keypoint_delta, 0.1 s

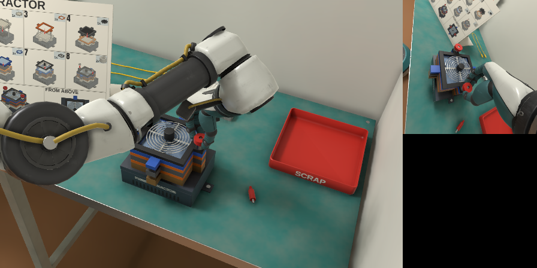R 32 588 615, 0 100 1, -49 -1 87, 19, tips 16 28 124, 24 62 126, 6 62 125, -10 43 56, -22 42 51. Base. Camera 733, 4 69 73, 100 -6 0

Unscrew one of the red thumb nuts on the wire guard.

R500500500492500511508501486t500507498i499496499m500495498r500500500l501499501 B500500500
